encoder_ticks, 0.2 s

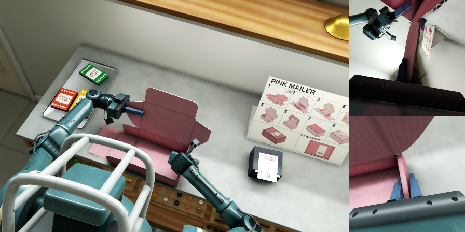R joints 40 32 -64 109 22 -85 -115, 480 -115 42, 50 -1 -87, -3 -100 0, 15. L joints 46 24 -39 47 137 -83 -81, 560 109 164, -2 -100 6, 95 -3 -30, 3. Torso joints 422. Base. Camera -66 -159 1186, 54 11 -84, 31 -95 7
2507,2407,1318,3286,2303,1077,743,15,2576,2323,1607,2582,3610,1099,1121,3,422,0,0,2048

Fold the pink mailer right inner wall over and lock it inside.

2506,2407,1318,3286,2303,1078,743,0,2577,2321,1607,2578,3610,1098,1120,43,422,0,0,2048
